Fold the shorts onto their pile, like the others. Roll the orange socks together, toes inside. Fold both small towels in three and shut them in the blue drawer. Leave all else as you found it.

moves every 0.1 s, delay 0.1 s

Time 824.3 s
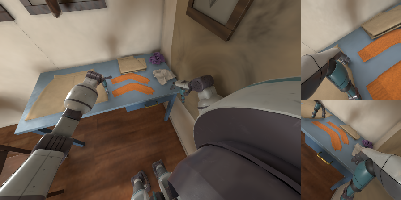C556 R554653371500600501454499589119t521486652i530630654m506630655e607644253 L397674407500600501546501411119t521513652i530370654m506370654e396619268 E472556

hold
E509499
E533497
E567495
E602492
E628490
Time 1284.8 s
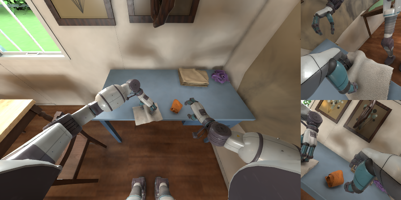C552 R567645347490582556486443581059t521518653i530597655m505598655e665584229 L495676366500600500408500540060t521483653i529402654m506404654e395617301 E500552

L501501500499513500500i500501500m500500501
L501500500500511501500
L501500500500508501500
hold
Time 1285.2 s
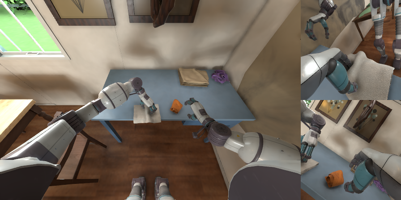C552 R567645347490582556486443581059t521518653i530597655m505598655e665584228 L495676366500600500416500554059t521483653i529403654m506405654e399616305 E500552

L500502499
L500502499500501500500t500499500i500501500
hold
hold
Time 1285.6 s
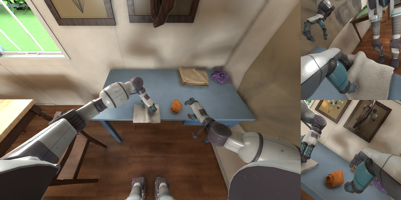C552 R567645347490582556486443581059t521518653i530597655m505598655e665584228 L495676366499600500418500557059t521483653i529403654m506405654e400616306 E500552

hold
R497501499 L500493500500499500500
R494501498501500500500 L499485500500497500500
R491500496502500501500 L498480500500496500500
R489501495502500501500 L497481499500495500500i501498500m500497500
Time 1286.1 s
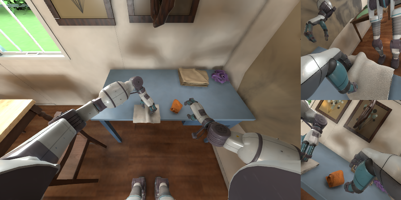C552 R566645347490582557486442581059t521518653i530597655m505598655e665585228 L495673366500600500417500556058t521482653i529404654m506405655e399615306 E500552

R486502494502500501500 L497483499499493500500t500504500i501494500m500493500
R484504493502501502500 L498485499499492499500t500507500i500491500m500490500
R484504493503501502500 L497488499499491499500t500510500i500490500m500489500
R484504493503500502500 L495490498500490499500t500500501i500501500m500501500
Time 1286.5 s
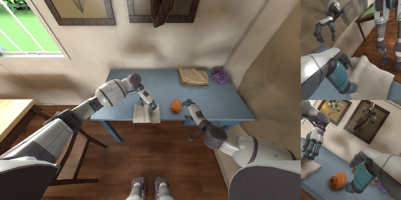C552 R561646345489580559488440579059t521518653i530597655m505598655e662592226 L494666366500600499413500549067t521485653i530398655m506398655e395614305 E500552

R485504494503500501500 L493490497499487499500t500501500i500501500m500501500
R484505494503500502500e490517495 L492491495498485498500t500501500i500499500m500500499
R485505494e489517495 L490492494498483497500t500506500i500493500m500493500
R485504494502500502500e489517494 L489492494498482496500t500501500i500499500m500499500
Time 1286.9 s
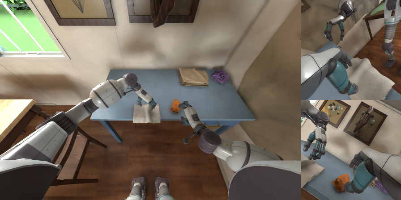C552 R554647343487577563490436576059t521518653i530597655m505598655e657600223 L492662365501600498406502533072t521489653i530396655m506396655e389614300 E500552

R486506494502500502500e487518493 L489494492498481496500t500502500i500498500m500498500
R486505495503500501500e488517493 L489494492499481496500t500502500i500499500m500499500
R487504496503500501500e488516493 L489494493499480495500i500497500m500497500
R487506496502500501500e488516494 L488497491499481495500t500501500i500499500m500499500
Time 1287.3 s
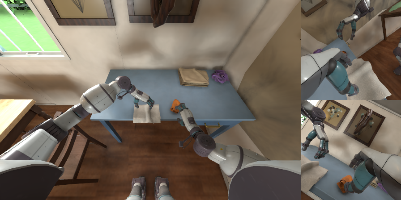C552 R549649341486574565491433574059t521518653i530597655m505598655e653606220 L488658362507600497401507507080t521492653i530392655m506392654e380615291 E500552

R487507496502501502500e488516494 L488498491499481495500
R487505497503501502500e487516493 L489498491500481495500t500499500i500502500m500502500
R487505497503500502500 L489499491500481494500t500497500m500501500
R487507496503500501500 L489501489500481494500t500499500i500501500m500501500
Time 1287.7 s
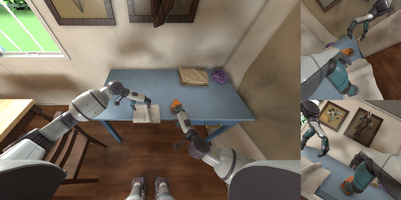C552 R543651340485572568493431572059t521518653i530597655m505598655e648613218 L484657359514599498403514480082t521493653i530391655m506391654e371616278 E500552

R487507496503500501500 L489501489501481494500t500498500i500501500m500501500
R487508497503500501500 L489502489502481494500t500494500i500505500m500503500
R487507498503500501500 L489503489502481493500t500499500i500501500m500501500
R487508497503500501500 L489504488502481493500t500495500i500504500m500502500
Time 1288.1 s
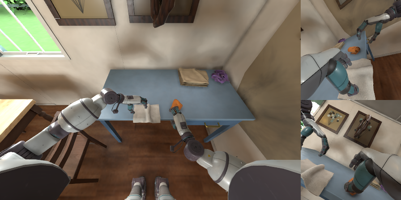C552 R538653338483569571494428569059t521518653i530597655m505598655e642619215 L479657355522597504413522456077t521490653i530394655m506393655e364616264 E500552

R488508497503500501500 L489504487503481493500t500501500i500499500
R488509497503500501500 L490505486504482494500t500499500i500501500m500502500
R488509497503500501500 L491506486505482494500t500501500
R488510497503500501500 L491506487505482493500t500499500i500502500m500502500
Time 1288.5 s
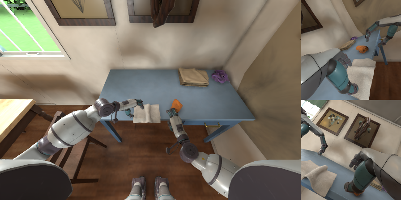C552 R533656338482566573495425566059t521518653i530597655m505598655e637624212 L475658350530595514430531436073t521488653i530395655m506395655e361618247 E500552

R488511497503500501500e488511498 L492507486506482493500t500498500m500501500
R488511498503500501500 L492507486507483494500t500494500i500504500m500502500
R488512498503500501500 L494509486508484494500t500499500i500501500m500501500
R488511498503500501500 L495508488509484494500t500495500i500504500m500503500
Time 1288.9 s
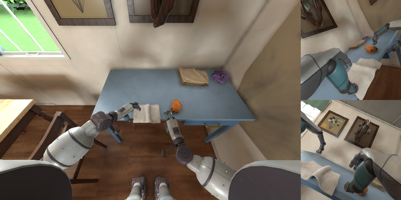C552 R528660336481562576496422563059t521518653i530597655m505598655e632629211 L472660345534590528451542424069t522486653i530398655m506396655e367627223 E500552

R488513497503501501500 L495510488509485495500t500501500i500501500m500502500
R488513498503501501500 L496511488510486495500t499500500
R488514498503500501500 L496512489511486495500t500501500m500501500
R489514498503500501500 L497514489512487495500i500501500m500502500
